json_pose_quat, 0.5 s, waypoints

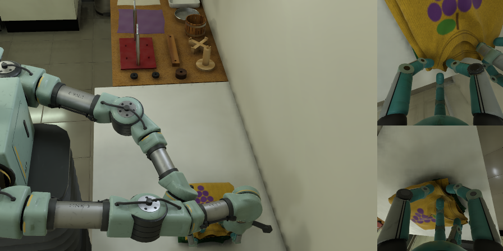R 686 -145 870, 4 26 -96, -87 -47 -16, 29, tips 0 -22 147, 19 11 147, -19 11 147. L 566 -149 871, 26 6 -96, 92 28 26, 30, tips 0 23 147, 20 -11 147, -20 -12 147. Base. Camera 369 -772 1995, 16 69 -71, 98 -16 6
{"right": {"position": [0.686, -0.145, 0.870], "rotation": [0.124, -0.855, 0.501, 0.049], "gripper": 0.029, "thumb": [0.000, -0.022, 0.147], "index": [0.019, 0.011, 0.147], "middle": [-0.019, 0.011, 0.147]}, "left": {"position": [0.566, -0.149, 0.871], "rotation": [0.087, 0.591, 0.795, 0.102], "gripper": 0.030, "thumb": [0.000, 0.023, 0.147], "index": [0.020, -0.011, 0.147], "middle": [-0.020, -0.012, 0.147]}, "base": [0.000, 0.000, 0.000]}

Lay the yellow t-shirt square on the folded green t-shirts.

{"right": {"position": [0.684, -0.145, 0.905], "gripper": 0.037, "thumb": [0.000, -0.026, 0.147], "index": [0.023, 0.013, 0.147], "middle": [-0.023, 0.013, 0.147]}, "left": {"position": [0.566, -0.147, 0.905], "gripper": 0.037, "thumb": [0.000, 0.027, 0.147], "index": [0.024, -0.013, 0.147], "middle": [-0.023, -0.014, 0.147]}, "base": [0.000, -0.001, 0.000]}
